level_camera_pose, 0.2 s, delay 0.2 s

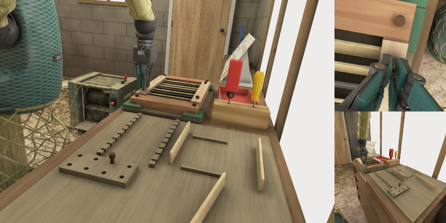R -77 260 954, 0 100 0, -93 0 38, 8. Base. Camera 344, 3 36 93, 100 -7 0
R481565489500600500407500538008 B500500500

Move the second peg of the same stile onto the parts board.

R481564489500600500473500596000
